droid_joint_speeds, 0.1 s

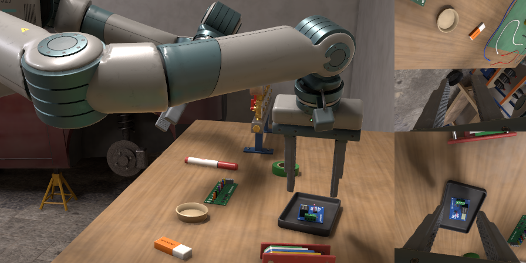R joints 72 33 -61 63 -95 87 -55, 773 -251 922, 7 37 -93, -98 18 0, 60. L joints 69 10 -66 93 -81 73 -80, 509 -189 1011, -32 -66 -68, 51 -72 47, 39. Torso joints 708. Camera 664 -984 1202, -12 96 -25, 99 13 1

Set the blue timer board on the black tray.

[0.08, 0.03, 0.02, 0.02, 0.04, 0.09, 0.03, 0.53, 0.00, 0.00, 0.00, 0.00, 0.00, 0.00, 0.00, 0.69, 0.000]
